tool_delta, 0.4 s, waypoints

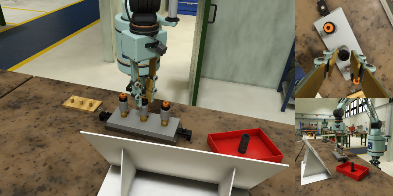R -5 482 754, 0 100 0, -80 0 -60, 38. Camera 624, 1 54 84, 100 -1 0

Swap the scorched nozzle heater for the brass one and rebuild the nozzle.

R500500500500500423500
